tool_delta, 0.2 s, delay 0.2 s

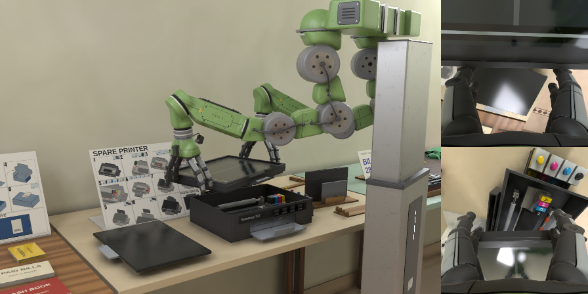R 148 364 1782, -8 99 -10, 79 0 -61, 126, tips 19 -74 147, 18 74 147, -18 74 146, -18 -74 147. L -101 369 1459, 8 99 11, 79 0 -61, 126, tips 18 74 147, 18 -74 147, -18 -74 147, -18 74 147. Base. Camera 567, 0 17 99, 100 0 0

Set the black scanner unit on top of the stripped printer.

R488501497500497501500t500500500i500500500m500496501r500498499 L512499504500503501499t509502498i500501501m500501500r500499500 B493502490
